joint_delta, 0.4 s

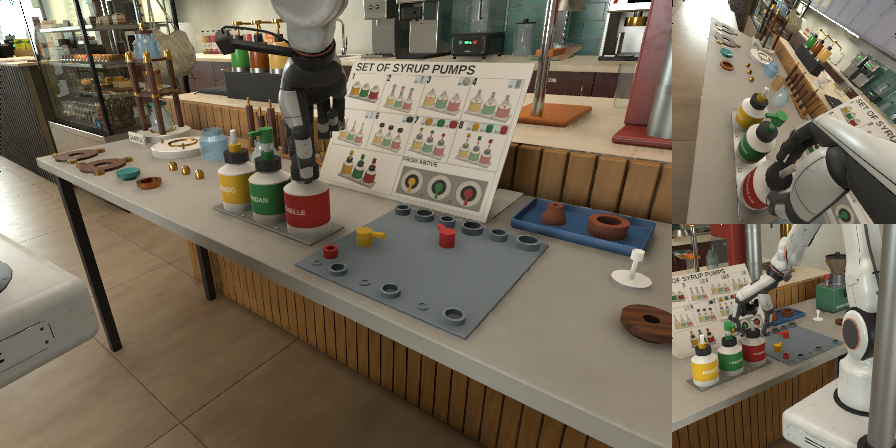R joints 25 15 114 35 54 -117, 570 -98 122, 0 -1 -100, 73 68 -1, 53, tips 21 30 176, 34 104 178, 9 104 178, -14 57 94, -31 56 85. Torso joints 478. Base. Camera 19 -576 338, 73 55 -41, 59 -81 -4

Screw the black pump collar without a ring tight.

R485644289240855144493t500504500i500496500m500496500r500500500l501499500 B500500500
